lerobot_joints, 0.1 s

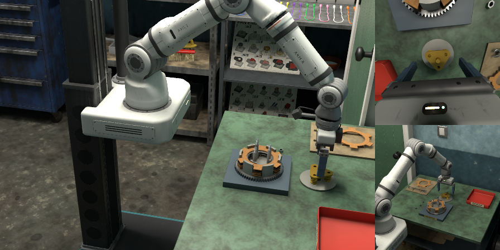R joints 15 46 88 0 46 -16, 643 -159 70, -1 0 -100, -1 100 0, 109. Torso joints 509. Base. Camera 555 -1464 890, -20 85 -49, 97 24 1
{"j1.pos": 15.3, "j2.pos": 46.5, "j3.pos": 88.1, "j4.pos": 0.0, "j5.pos": 46.0, "j6.pos": -15.8, "grip.pos": 99, "t1.pos": 508.6, "forward.pos": 0.0, "left.pos": 0.0, "turn_left.pos": 0.0}

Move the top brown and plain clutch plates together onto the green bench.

{"j1.pos": 15.6, "j2.pos": 41.6, "j3.pos": 90.6, "j4.pos": 0.2, "j5.pos": 48.2, "j6.pos": -16.3, "grip.pos": 65, "t1.pos": 508.6, "forward.pos": -0.2, "left.pos": 0.0, "turn_left.pos": 0.0}
